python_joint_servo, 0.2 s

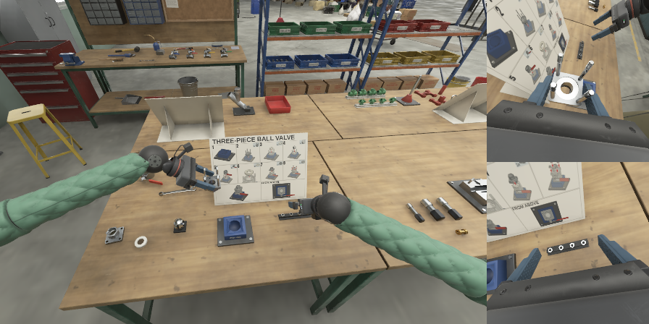R joints 19 55 -46 134 18 -75 -122, 610 -238 127, 64 6 -77, 9 -100 0, 110. L joints 44 56 -59 120 92 -47 145, 652 119 210, 13 -78 -61, -99 -16 0, 60. Torso joints 849. Base. Head 0 42. Camera 145 0 764, 74 0 -67, 0 -100 0
right.servo_j([0.329, 0.961, -0.796, 2.340, 0.314, -1.314, -2.134])
right.gripper.move(0.110)
left.servo_j([0.761, 0.984, -1.024, 2.092, 1.600, -0.823, 2.529])
left.gripper.move(0.060)
torso.move(0.849)
base.move(0.000, 0.000, 0.000)
head.move(-0.001, 0.734)

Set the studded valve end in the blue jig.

right.servo_j([0.328, 0.961, -0.797, 2.338, 0.312, -1.313, -2.134])
left.servo_j([0.688, 1.014, -1.049, 2.131, 1.572, -0.760, 2.491])
left.gripper.move(0.050)
torso.move(0.850)
head.move(-0.001, 0.732)
